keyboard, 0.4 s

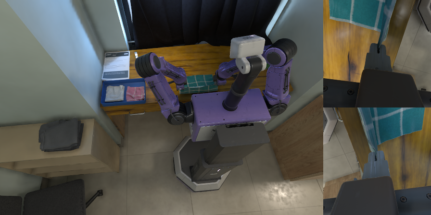R 333 1059 745, 1 97 26, -7 -25 96, 2. L 79 1069 726, 7 96 26, 8 25 -96, 2. Base. Camera 1179, -4 88 47, 100 4 0

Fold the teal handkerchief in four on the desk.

R> d1 r1 w7 k5 l1 x2 L> d1 r1 w7 k5 x2
